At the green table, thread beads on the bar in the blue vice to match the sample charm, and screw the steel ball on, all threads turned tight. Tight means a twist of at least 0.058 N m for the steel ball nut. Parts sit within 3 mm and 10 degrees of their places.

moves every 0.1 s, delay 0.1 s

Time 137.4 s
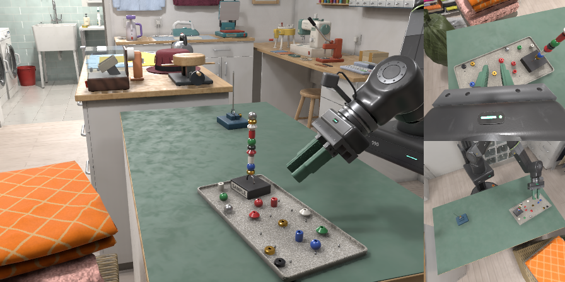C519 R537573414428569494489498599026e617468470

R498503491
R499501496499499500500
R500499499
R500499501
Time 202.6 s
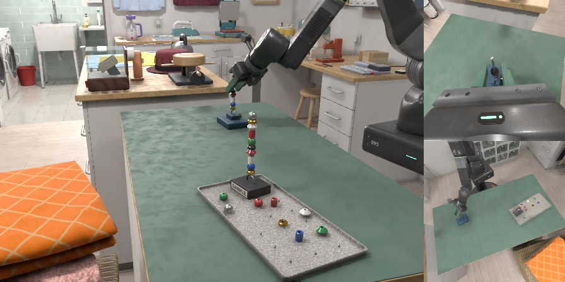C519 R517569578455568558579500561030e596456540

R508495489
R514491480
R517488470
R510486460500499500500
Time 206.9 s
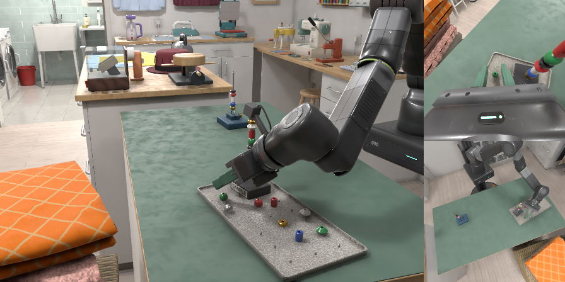C519 R506587439440564549563500577030e595497461

hold
hold
R501504501
R501508501
R500513501
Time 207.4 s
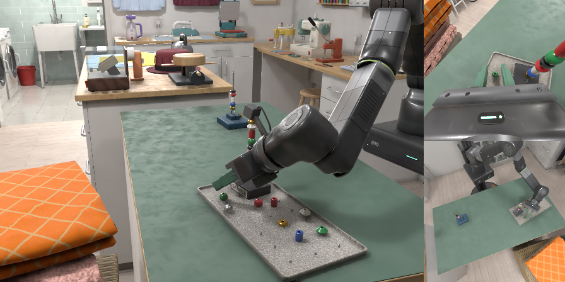C519 R506589440440564549563500577030e595497461

R500515501
R501513501
R501508501
R501504501
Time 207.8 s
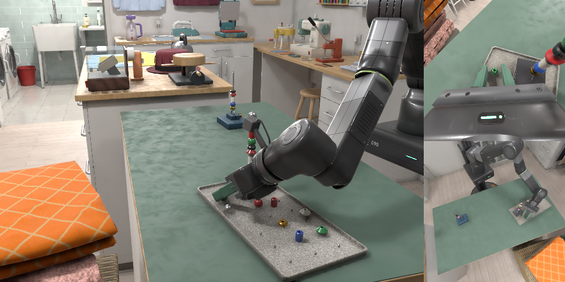C519 R506595440440563549564500577030e593501459

hold
hold
R500499501500500500470
hold
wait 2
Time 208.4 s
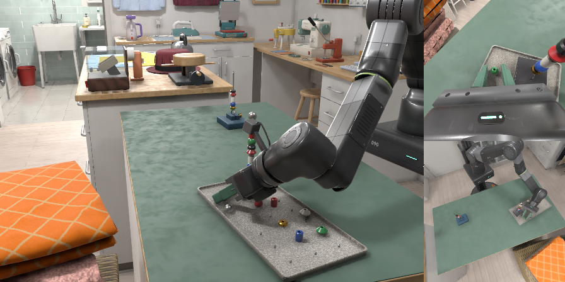C519 R506596440440563549563500577030e593502459

hold
hold
R501498501
R501493501
R500485501
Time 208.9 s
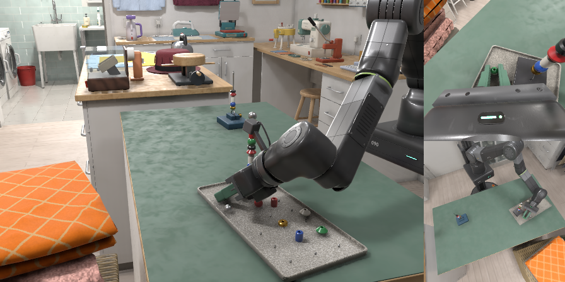C519 R506595440440563549563500577017e593502459

R500474501
R501465502500501500500
R501456503500502500500
R501450504500503500500
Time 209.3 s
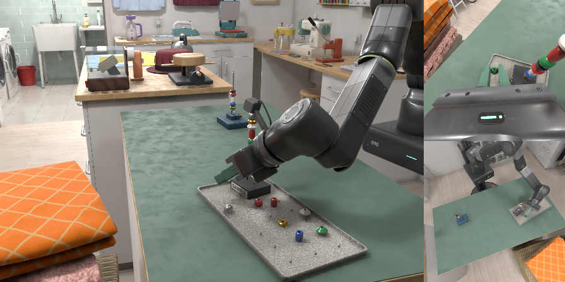C519 R506583440441564550564500577017e595495461

R502447510500505500500
R503447517500505501500
R504451526500505500500
R506457535501504500500
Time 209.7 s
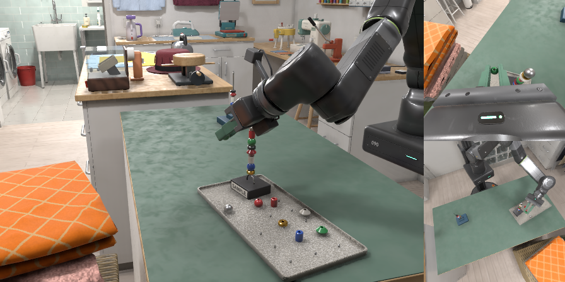C519 R507560445444563553569500573016e599483467

R506466543501504500500
R507474549500504500500
R508484553500503500500
R508491554500502500500
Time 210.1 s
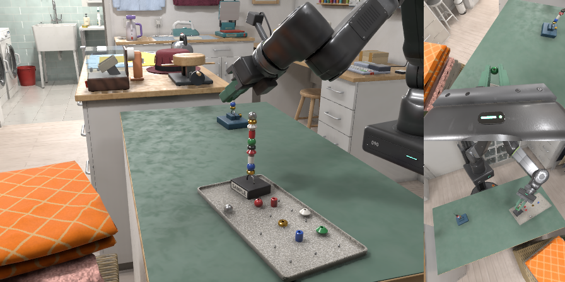C519 R509547464447563556573500569016e603470479

R508496555500502500500
R508499556
R509501556500502500500
R509500556
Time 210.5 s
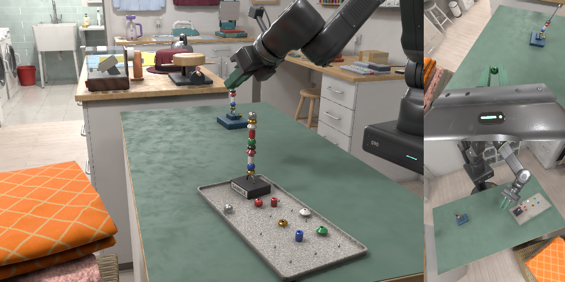C519 R512546488448563557574500567016e607459493

R508500555500501500500
R508500555500501500500
R509500555500502500500
R509500555
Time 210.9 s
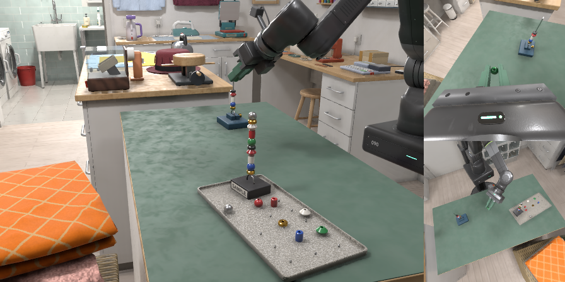C519 R515546513449563558575500566016e609453506

R509500555500501500500
R509500555501502500500
R508500555
R508500555500501500500
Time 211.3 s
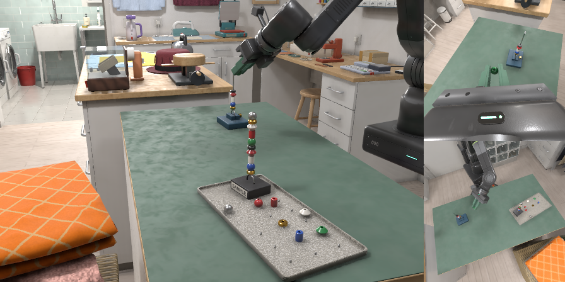C519 R518547537451563560577500564016e612449517

R509500556500502500500
R509500554
R507501548500501501500
R505500540500501501500
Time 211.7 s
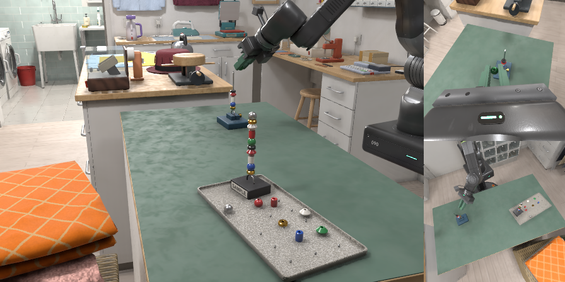C519 R521547561452563561578500562016e614447528

R501501529
R497501518
R496501509
R498501505
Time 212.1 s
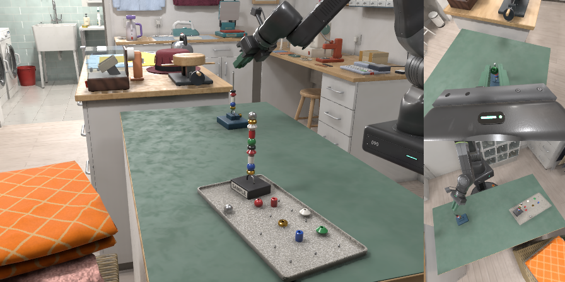C519 R521548573452563561579500562016e613447534

hold
hold
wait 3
R501499498
hold
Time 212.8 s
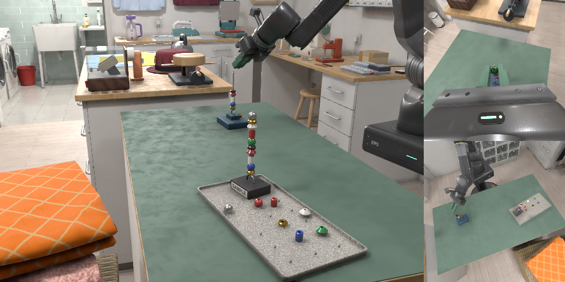C519 R520548574452563561579500562016e612447535

hold
hold
R498500504
R495500509
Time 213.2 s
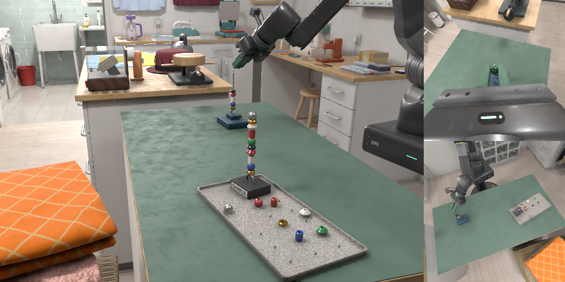C519 R520548573452563561579500562016e612447535

R493501511
R493503510
R496505505
R500506501
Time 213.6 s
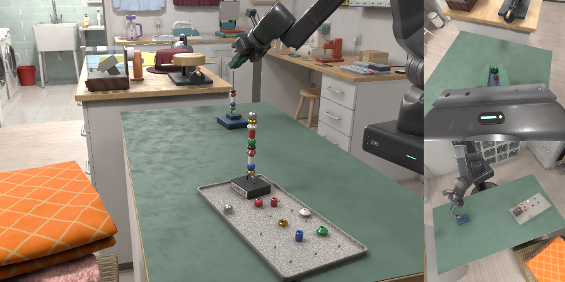C519 R517549577452563561579500562016e609449537

R502507500
R501508500
R501515500
R501522500
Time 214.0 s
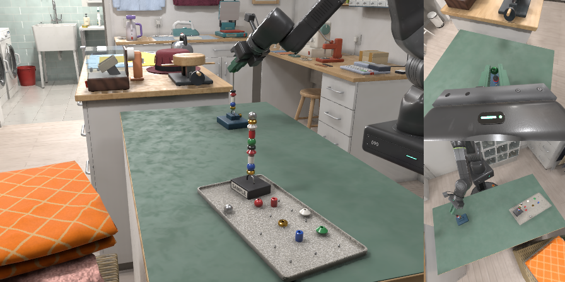C519 R517553578452563561579500562016e607450537

R501525499
R501524499
R501519500
R501512500500500500510
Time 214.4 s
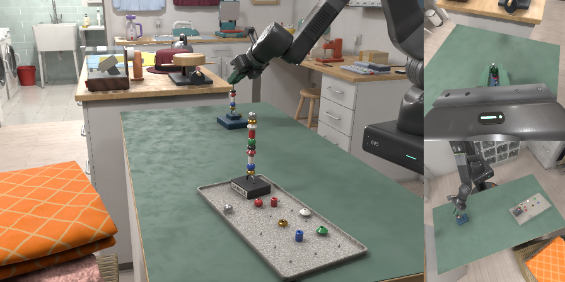C519 R517562578452563561579500562016e599454539

hold
hold
R502499500
hold
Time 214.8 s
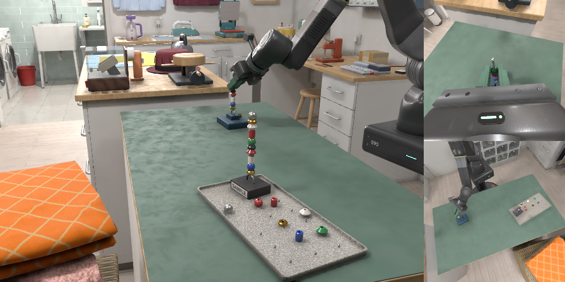C519 R517567578452563561579500562016e597456540

hold
hold
hold
R504498495
R508496489
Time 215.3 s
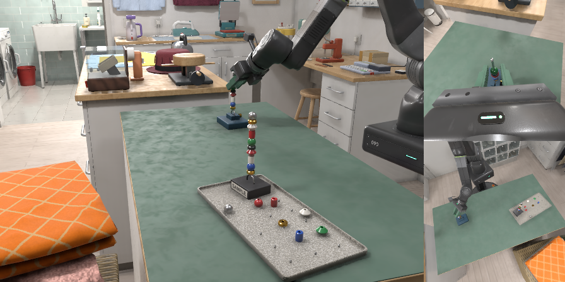C519 R517567578452563561579500562026e597456540

R514492481
R519490472500499500500
R519493461500495499500
R515497454499492499500
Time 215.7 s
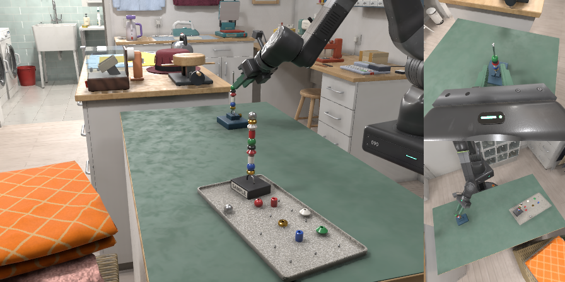C519 R523564568451563560578500563026e602452535

R512500450499491499500
R511502448499490498500
R510503447499489498500
R509503447499489499500
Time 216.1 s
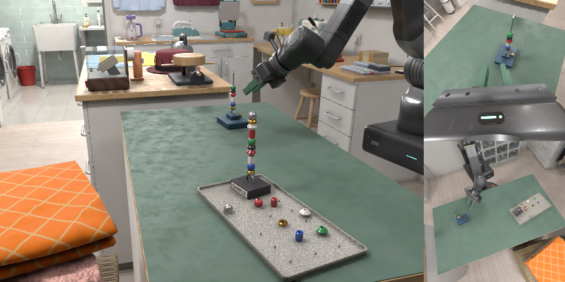C519 R529564545445565552568499574026e608450526

R508504447499489499500
R507505446499489498500
R506506446499490498500
R505506446499490498500
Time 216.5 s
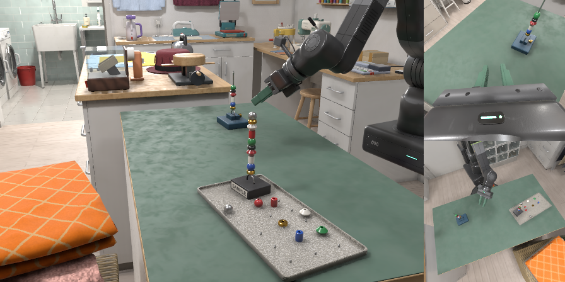C519 R532566525439566543556498583026e611449517

R504507447499489499500
R504507447499489499500
R503508447499489498500
R502508447498490498500
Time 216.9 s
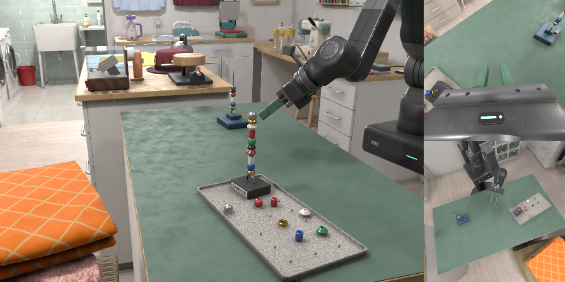C519 R534569501434568533543498590026e612451506

R501509447498490499500
R500509447499490499500
R499510448499490498500
R498511448499490499500
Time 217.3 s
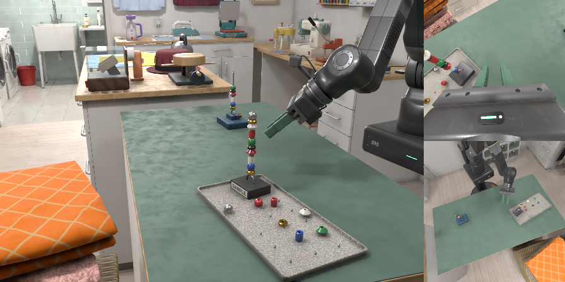C519 R534574474432570520527498596026e611456496

R497511448499489499500
R497512448499489499500
R496512449499490499500
R495512450499491498500
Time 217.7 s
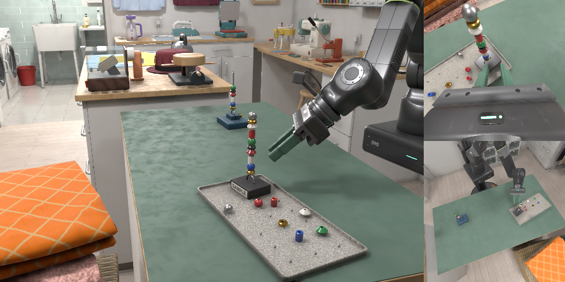C519 R533579451431572509511499599026e610462485

R496511457499492499500
R497510467499493500500
R498510480499496500500
R500510491499498499500
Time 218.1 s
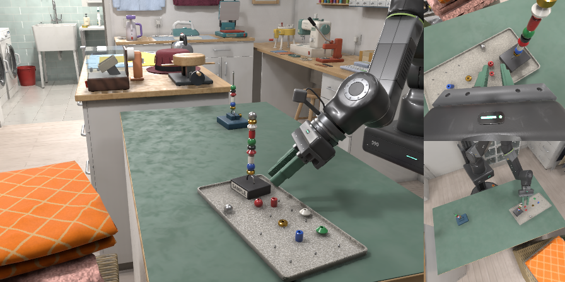C519 R531584435431573501501499600026e608469475

R500507498
R500504501
R500501501
hold
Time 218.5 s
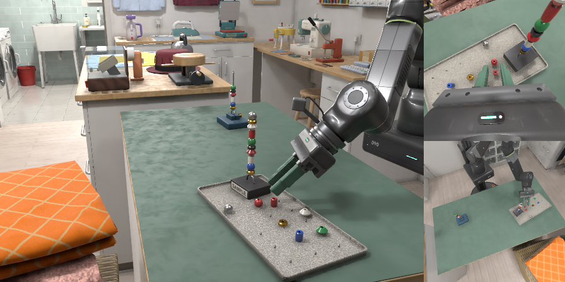C519 R531588432432573500499500600026e607472473

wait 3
R500499502
R500499503
hold
hold
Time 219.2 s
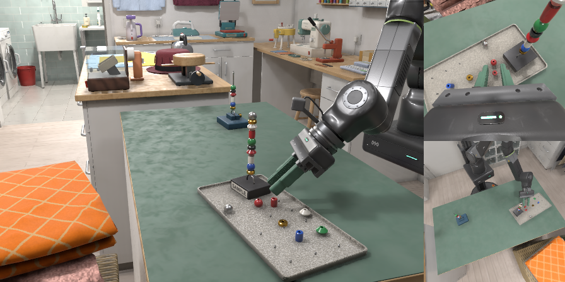C519 R531588433432573500499500600026e606472473

hold
R501503500
R500508500
R500513500
R500515500
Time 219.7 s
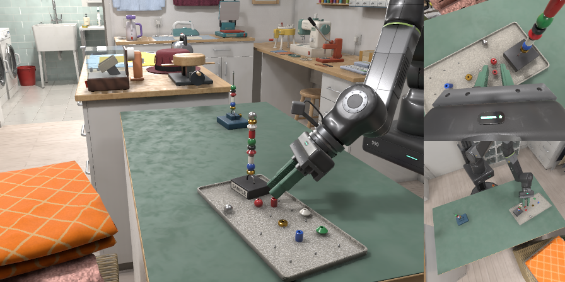C519 R530590432432573500499500600026e606473473

R500513500
R500508501
R501504501
hold
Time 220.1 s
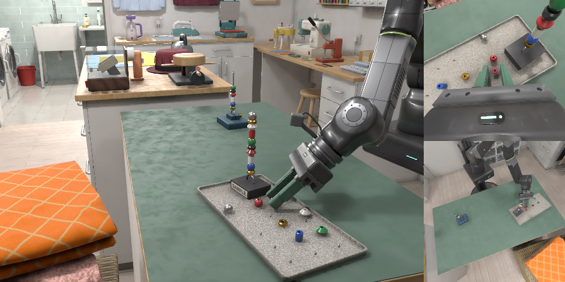C519 R530595432432573500499500600026e603477471

hold
R500499501500500500473
hold
hold
hold
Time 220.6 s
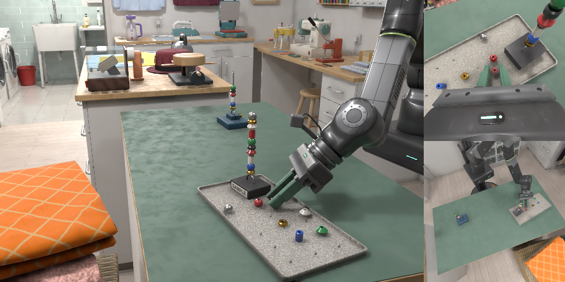C519 R530596432432573500499500600013e603477470

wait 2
R501498501
R501493501
R500486502
R501477505
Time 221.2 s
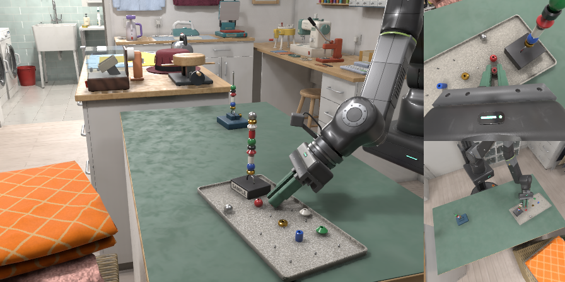C519 R530595432432573500499500600012e603476471

R502470511500502500500
R503471527500505500500
R504476542500508500500
R505478551500509501500
